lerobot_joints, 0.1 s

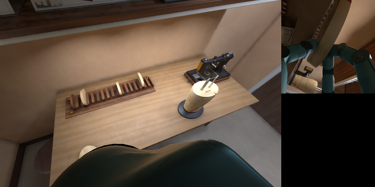R joints -90 5 70 -39 -104 125, 266 176 32, 82 -58 -3, 3 -1 100, 9, tips 0 -25 153, 5 3 151, -6 3 147. Torso joints 715. Base. Head -36 54. Camera 90 -42 801, 48 -35 -81, -59 -81 0
{"j1.pos": -90.1, "j2.pos": 4.9, "j3.pos": 69.9, "j4.pos": -38.5, "j5.pos": -104.3, "j6.pos": 125.3, "grip.pos": 6, "thumb_x.pos": 0.0, "thumb_y.pos": -25.1, "thumb_z.pos": 152.7, "index_x.pos": 5.1, "index_y.pos": 2.9, "index_z.pos": 151.2, "middle_x.pos": -5.9, "middle_y.pos": 3.4, "middle_z.pos": 147.0, "t1.pos": 715.4, "forward.pos": 0.0, "left.pos": 0.0, "turn_left.pos": 0.0, "pan.pos": -36.0, "tilt.pos": 53.9}

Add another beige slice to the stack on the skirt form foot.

{"j1.pos": -90.1, "j2.pos": 4.1, "j3.pos": 74.4, "j4.pos": -39.4, "j5.pos": -107.3, "j6.pos": 122.9, "grip.pos": 15, "thumb_x.pos": 0.0, "thumb_y.pos": 8.7, "thumb_z.pos": 133.1, "index_x.pos": -26.4, "index_y.pos": -15.8, "index_z.pos": 120.4, "middle_x.pos": 16.8, "middle_y.pos": -9.4, "middle_z.pos": 128.2, "t1.pos": 715.4, "forward.pos": 0.0, "left.pos": 0.0, "turn_left.pos": 0.0, "pan.pos": -35.9, "tilt.pos": 53.9}
